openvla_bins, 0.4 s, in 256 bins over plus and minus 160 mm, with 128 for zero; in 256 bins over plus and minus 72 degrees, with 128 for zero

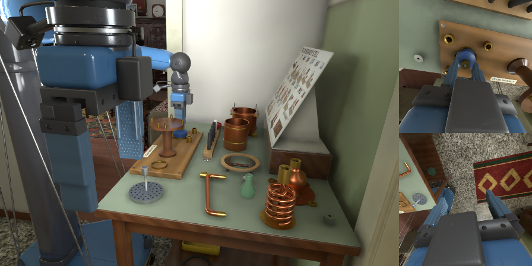R -94 37 275, -2 94 35, -19 34 -92, 94. L -74 -40 1010, -2 93 35, -19 34 -92, 34. Base. Camera 1176, 2 -94 -35

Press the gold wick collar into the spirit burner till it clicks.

128 128 128 128 128 128 255 127 125 127 128 128 128 93 128 128 128
